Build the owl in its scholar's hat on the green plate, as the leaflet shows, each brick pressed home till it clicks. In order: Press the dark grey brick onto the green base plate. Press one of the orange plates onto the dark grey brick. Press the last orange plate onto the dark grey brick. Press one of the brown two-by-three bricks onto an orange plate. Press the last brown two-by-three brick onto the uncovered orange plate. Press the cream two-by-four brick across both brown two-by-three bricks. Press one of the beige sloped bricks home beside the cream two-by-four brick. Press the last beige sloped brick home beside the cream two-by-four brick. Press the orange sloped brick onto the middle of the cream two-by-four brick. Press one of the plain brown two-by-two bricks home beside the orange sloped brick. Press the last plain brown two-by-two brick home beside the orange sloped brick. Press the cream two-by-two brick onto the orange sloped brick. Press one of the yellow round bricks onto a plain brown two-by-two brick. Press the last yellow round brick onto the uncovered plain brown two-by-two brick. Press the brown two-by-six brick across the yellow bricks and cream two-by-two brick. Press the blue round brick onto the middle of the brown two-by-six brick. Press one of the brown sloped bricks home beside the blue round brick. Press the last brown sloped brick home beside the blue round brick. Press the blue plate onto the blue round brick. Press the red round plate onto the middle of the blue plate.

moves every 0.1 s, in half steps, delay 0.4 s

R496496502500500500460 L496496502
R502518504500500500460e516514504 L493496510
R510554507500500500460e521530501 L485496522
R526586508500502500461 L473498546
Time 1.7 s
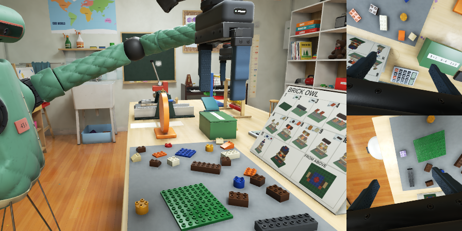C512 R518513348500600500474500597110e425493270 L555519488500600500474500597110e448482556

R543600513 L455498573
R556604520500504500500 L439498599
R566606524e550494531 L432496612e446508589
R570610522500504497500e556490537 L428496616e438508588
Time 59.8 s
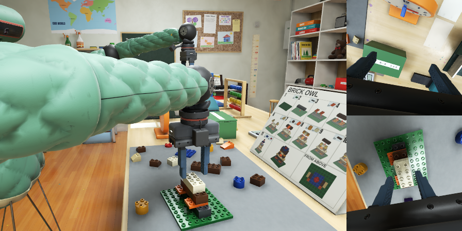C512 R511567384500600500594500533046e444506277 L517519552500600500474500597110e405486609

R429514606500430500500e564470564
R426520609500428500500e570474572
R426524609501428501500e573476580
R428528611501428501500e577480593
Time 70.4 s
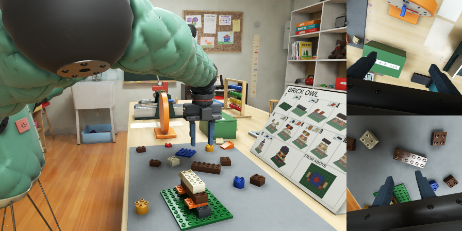C512 R522564431500600499598500517046e472488313 L517519553500600500474500597110e405486608

R548524621501516499500
R548524621501516499500
R548522618501514499500e537528638
R547522613501514499500
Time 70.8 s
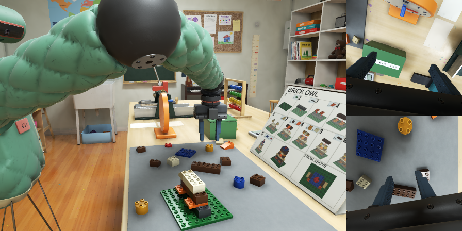C512 R532569456500600499600500507046e485486338 L517519553500600500474500597110e405486608

R544516608501514499500
R534514583501512499500
R523506555
R513502527501504499500
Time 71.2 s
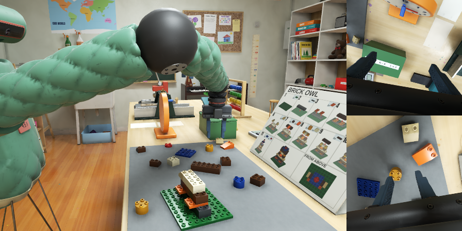C512 R543575482499600499600501496046e493489365 L517519553500600500474500597110e405486609

R506496508
hold
hold
hold
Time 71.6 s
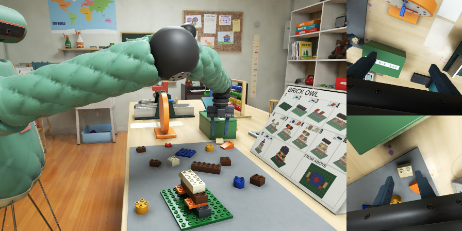C512 R549578498499600500599501489046e496494385 L517519553500600500474500597110e405486608

hold
hold
R498498493
hold
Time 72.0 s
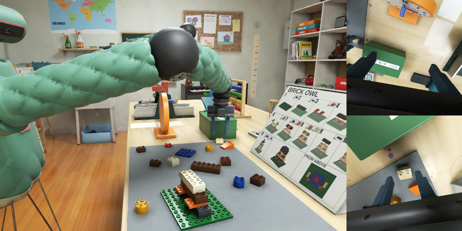C512 R549578499500600500599500489046e496494386 L517519553500600500474500597110e405486609

R500496494
hold
hold
R497500497
R497516497
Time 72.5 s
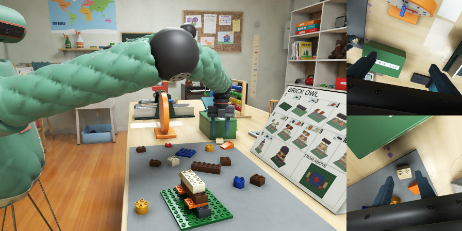C512 R550578498500600500599500489046e496494386 L517519553500600500474500597110e405486609

R497532497
R499536499
R499530499
R499516499
hold
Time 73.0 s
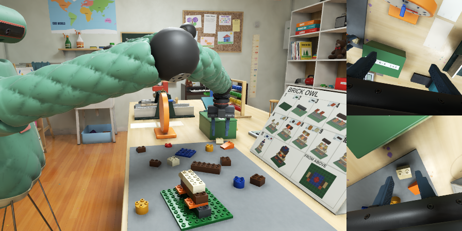C512 R550578498500600500599500489046e496495386 L517519553500600500474500597110e405486609

hold
hold
hold
R500496497500500500460
